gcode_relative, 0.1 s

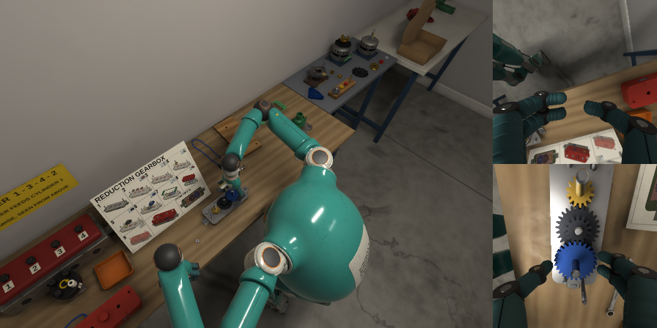R 371 -34 64, -2 -1 -100, 98 -17 -2, 66, tips 0 -41 145, 12 42 147, -12 41 147. L 297 397 198, -1 0 -100, 62 78 -1, 22, tips 0 20 129, 12 -19 130, -12 -19 130. Base. Camera 10 514 1195, 28 -52 -81, -87 -50 2

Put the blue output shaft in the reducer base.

T1 G91 G1 X0.6 Y-3.0 Z10.8 A0.0 B0.0 C-0.5 S75.9
T1 M100 (thumb) 0.0 1.6 0.0
T1 M100 (index) 0.0 -2.5 0.0
T1 M100 (middle) 0.0 -1.6 0.1
T2 G91 G1 X0.0 Y0.0 Z0.0 A0.0 B0.0 C0.0 S22.2
